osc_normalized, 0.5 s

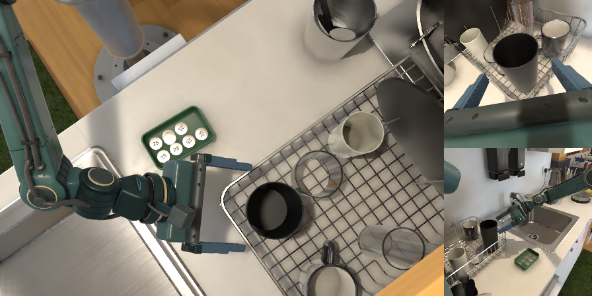R 417 382 1071, -6 86 -50, 100 7 0, 110. Camera 417 360 1826, -11 -2 -99, -16 99 0

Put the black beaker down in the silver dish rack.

[0.014, -0.249, 0.307, 0.000, 0.000, 0.000, -0.99]
